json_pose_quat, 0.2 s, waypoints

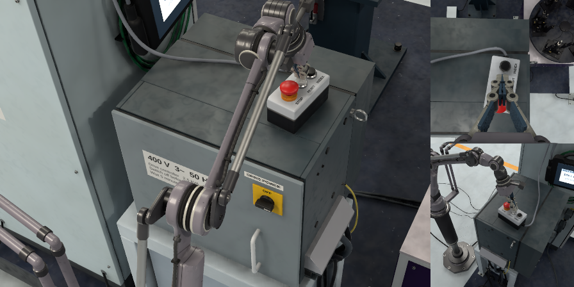R 580 47 107, 44 0 -90, -1 -100 0, 0. Camera -379 -372 1023, 56 38 -73, 50 -86 -7
{"arm": {"position": [0.580, 0.047, 0.107], "rotation": [0.001, 0.974, -0.002, 0.227], "gripper": 0.000}}

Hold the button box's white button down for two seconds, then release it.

{"arm": {"position": [0.580, 0.047, 0.098], "rotation": [0.003, 0.975, -0.002, 0.222]}}
